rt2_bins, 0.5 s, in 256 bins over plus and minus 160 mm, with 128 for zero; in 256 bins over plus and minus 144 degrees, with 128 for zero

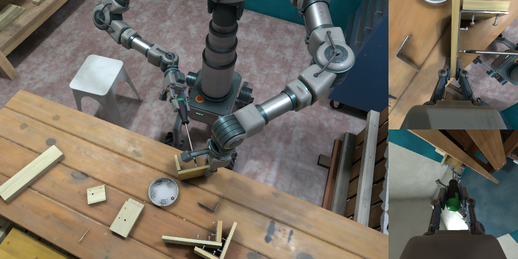R 452 -20 796, 84 54 0, -45 70 -56, 30. L 628 137 778, 9 -14 -99, -84 -54 0, 8. Base. Camera 962 191 1574, -49 -16 -86, -33 94 2

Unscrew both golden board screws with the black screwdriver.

0 128 127 130 78 102 142 255 128 128 128 128 128 128 255 128 128 128
